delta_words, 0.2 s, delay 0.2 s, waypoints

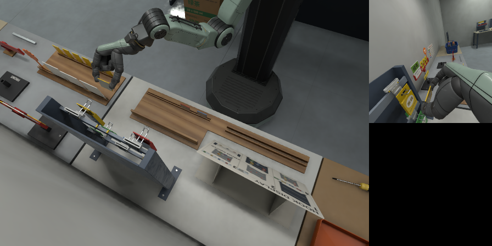R -330 633 445, -38 64 -66, -88 -1 48, 28, tips 20 24 149, 20 87 150, 8 54 75, -13 52 68. Base. Camera 997, -8 91 40, 100 8 0

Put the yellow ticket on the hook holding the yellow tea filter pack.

R left 34 up 59 near 55 tipnear 2 tipleft 1 close 16t501513498i502487498m500500500r500500500 B500500500
